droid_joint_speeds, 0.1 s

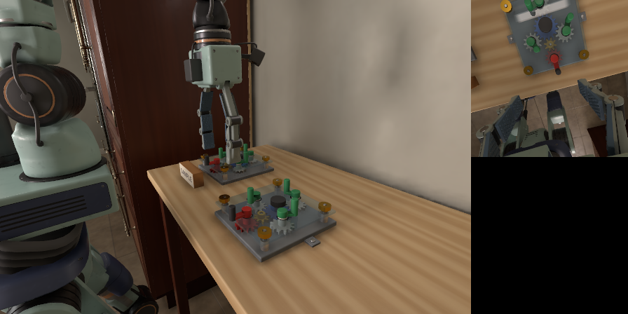R joints 21 -1 -14 131 0 51 -30, 291 -181 196, 0 0 -100, -8 -100 0, 100. Torso joints 397. Base. Camera 61 -583 332, 52 79 -32, 82 -56 -4

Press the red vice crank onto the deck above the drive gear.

done
